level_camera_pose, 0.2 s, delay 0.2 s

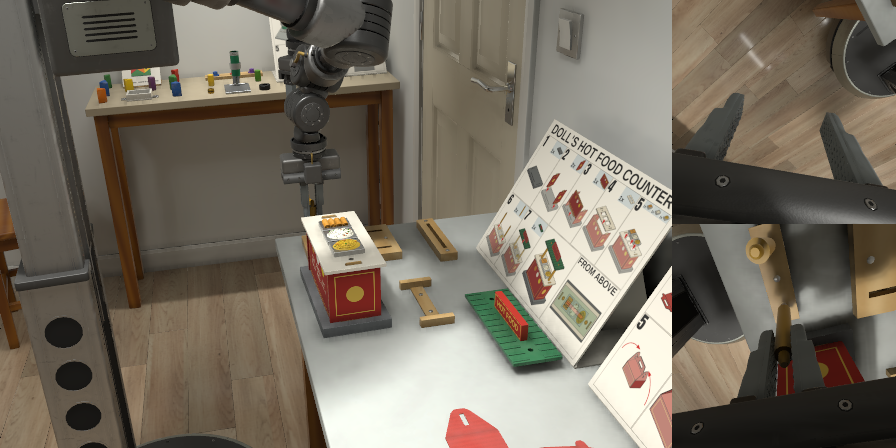R -70 582 1319, 0 100 0, 98 0 18, 14. L -88 450 1612, 0 100 0, -65 0 -76, 68. Base. Camera 691, -2 42 91, 100 4 0
R483645580500600500598500518014 L478613653500600500435500424068 B500500500

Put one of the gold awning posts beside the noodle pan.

R483626577500600500598500518001
